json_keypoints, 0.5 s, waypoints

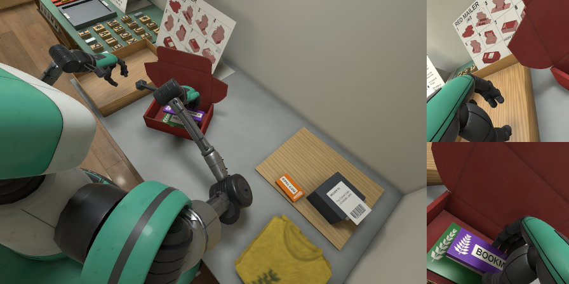R 507 -26 101, 2 1 -100, 100 4 2, 40, tips 15 13 125, 21 67 126, 4 68 126, -12 70 122, -28 63 109. L 520 254 133, 17 -1 -98, -98 9 -17, 37, tips 15 -21 125, 23 -73 126, 7 -73 125, -10 -40 67, -21 -39 60. Base. Camera 45 -303 734, 50 16 -85, 38 -93 4
{"right": {"points": [504.9, -26.7, 221.1, 477.2, -27.1, 100.6, 537.0, -24.8, 101.7], "thumb": [14.9, 12.8, 124.6], "index": [20.6, 67.0, 125.5], "middle": [3.8, 68.3, 125.8], "ring": [-12.3, 69.6, 122.1], "little": [-27.7, 63.4, 109.1]}, "left": {"points": [499.1, 255.6, 250.7, 491.9, 256.7, 127.5, 548.1, 251.7, 137.5], "thumb": [15.1, -20.5, 124.6], "index": [23.3, -72.6, 125.8], "middle": [6.6, -73.0, 125.0], "ring": [-9.7, -39.9, 66.6], "little": [-20.9, -39.2, 59.6]}, "base": [0.0, 0.0, 0.000]}

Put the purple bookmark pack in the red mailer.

{"right": {"points": [503.8, 2.0, 219.3, 483.5, 2.4, 98.8, 528.8, 4.4, 99.7], "thumb": [14.8, 35.8, 121.3], "index": [20.9, 56.1, 122.4], "middle": [4.1, 60.4, 123.3], "ring": [-12.7, 67.0, 120.9], "little": [-27.6, 64.3, 109.2]}, "left": {"points": [498.9, 255.9, 250.8, 491.6, 257.0, 127.6, 548.1, 251.8, 137.7], "thumb": [15.2, -20.4, 124.8], "index": [23.3, -72.8, 125.9], "middle": [6.9, -73.1, 124.9], "ring": [-9.8, -39.9, 66.3], "little": [-20.9, -39.2, 59.1]}, "base": [0.4, 0.1, 0.001]}
